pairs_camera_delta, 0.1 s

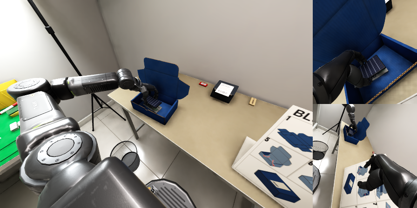R 384 181 204, -3 52 85, -38 -79 47, 32, tips 15 14 125, 15 79 126, 6 43 75, -10 40 66, -22 39 60. L -31 -25 639, 11 70 70, -71 55 -44, 53, tips 15 -13 124, 23 -81 125, 6 -80 125, -10 -43 55, -22 -42 51. Base. Head 38 42. Camera 1314, -6 -68 -73

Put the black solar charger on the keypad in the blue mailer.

R: position x=+0 y=+0 z=+0 grip=+1 thumb thumb_x=+0 thumb_y=+1 thumb_z=+0 index index_x=+0 index_y=+0 index_z=+0 middle middle_x=+0 middle_y=+0 middle_z=+0 ring ring_x=+0 ring_y=+0 ring_z=-1 little little_x=+0 little_y=+1 little_z=-1 | L: position x=+2 y=+15 z=+16 rotation rx=+0.0 ry=-0.2 rz=+0.2 grip=-15 thumb thumb_x=+1 thumb_y=-20 thumb_z=-3 index index_x=+0 index_y=+8 index_z=-1 middle middle_x=+0 middle_y=+11 middle_z=-2 ring ring_x=+0 ring_y=+0 ring_z=+0 little little_x=+1 little_y=+1 little_z=+0 | base forward=+0 left=+0 turn_left=+0.0 | head pan=-0.2 tilt=+0.0
